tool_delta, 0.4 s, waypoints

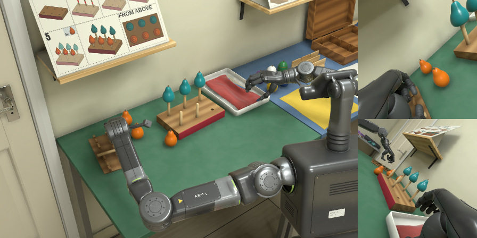R 322 988 1415, -58 82 3, -82 -58 -1, 62, tips 15 8 124, 21 85 125, 4 85 125, -13 86 121, -27 88 109. L -212 1012 1157, 1 97 26, 29 24 -93, 11, tips 17 -29 107, 18 -65 108, 7 -43 74, -10 -40 67, -22 -39 60. Base. Camera 1083, 0 62 78, 100 0 0

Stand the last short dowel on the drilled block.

R500500500500500500501t500499500i500500500m500500500r500500500l500500500 L443510511493518484501t500501500i500500500m500500500r500501500l500499500 B500500500
